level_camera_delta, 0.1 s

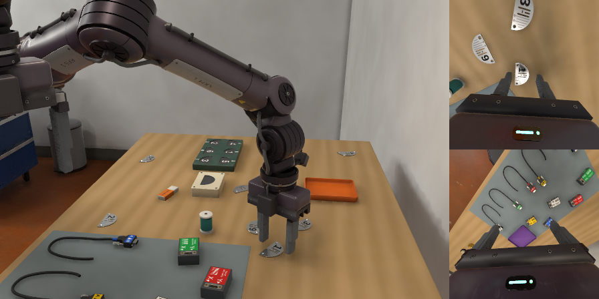R -238 189 416, 0 100 0, 75 0 66, 110. L 94 462 694, 0 100 0, 74 0 -67, 52. Base. Camera 487, -1 36 93, 100 2 0

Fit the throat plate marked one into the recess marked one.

R500500500 L494512500500500500490 B500500500
